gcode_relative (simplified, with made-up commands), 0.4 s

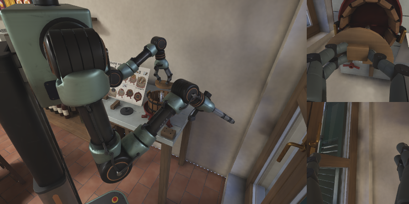R 553 -265 325, 78 -4 -62, 0 100 -7, 126, tips 0 -75 146, 12 74 147, -12 74 147. L 584 168 287, 16 -7 -98, -48 86 -14, 30, tips 0 23 145, 12 -24 146, -12 -24 146. Base. Camera 26 -613 730, 45 72 -53, 86 -52 2

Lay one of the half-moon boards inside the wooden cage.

T1 G91 G1 X0.5 Y0.6 Z-0.1
T2 G91 G1 X0.5 Y0.6 Z-0.3 A0.0 B0.0 C0.0 S15.1
M100 (base) -15.6 -16.8 0.0
